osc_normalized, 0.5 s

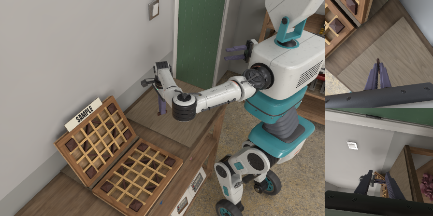R 420 -86 195, 42 91 0, 1 0 -100, 45. L 378 425 90, 0 -1 -100, 97 -25 1, 8. Base. Camera -425 1073 1070, 57 -46 -68, -63 -78 0

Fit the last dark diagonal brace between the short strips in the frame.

[0.000, 0.000, 0.000, 0.000, 0.000, 0.000, 0.30, -0.434, 0.622, -0.004, -0.002, 0.006, -0.094, 1.00, 0.000, 0.000, 0.000]
